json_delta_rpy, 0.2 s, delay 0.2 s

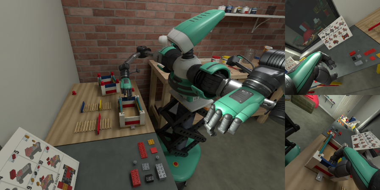R 411 -145 865, 1 9 -100, 17 98 9, 7, tips 15 37 125, 23 58 125, 7 58 125, -10 43 56, -22 41 51. L 336 476 1108, 0 0 -100, -100 1 0, 16, tips 15 -31 124, 24 -62 125, 6 -62 125, -10 -40 66, -22 -39 60. Base. Camera 651 649 1385, -34 -78 -52, -92 38 3

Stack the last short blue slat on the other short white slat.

{"right": {"position": {"x": 8.8, "y": -2.0, "z": 25.0}, "rotation": {"roll": 0.0, "pitch": 0.0, "yaw": -1.0}, "grip": 0.15, "thumb": {"thumb_x": 0.0, "thumb_y": -1.2, "thumb_z": 0.0}, "middle": {"middle_x": 0.0, "middle_y": 1.2, "middle_z": 0.0}}}
